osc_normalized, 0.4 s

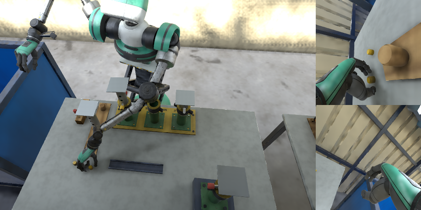R 490 -371 389, 47 5 -88, 88 9 47, 31, tips 15 23 125, 24 70 125, 6 69 126, -10 40 66, -22 39 59. L 721 34 19, 35 35 -87, -71 71 0, 40, tips 15 -19 124, 24 -74 125, 6 -74 125, -10 -40 66, -22 -39 60. Base. Camera 881 526 1074, -53 -25 -81, -41 91 -1

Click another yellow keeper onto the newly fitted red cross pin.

[0.000, 0.000, 0.000, 0.000, 0.000, 0.000, 0.35, 0.000, 0.000, 0.000, 0.000, 0.000, 0.000, 0.000, 0.000, 0.000, 0.000, 0.000, 0.000, 0.000, 0.000, 0.000, 0.000, 0.000, 0.000, 0.000, 0.000, 0.000, 0.38, 0.000, -0.033, 0.000, 0.003, 0.031, 0.002, 0.000, 0.035, 0.002, 0.000, 0.000, 0.000, 0.000, 0.000, 0.000, 0.000, 0.000, 0.000]
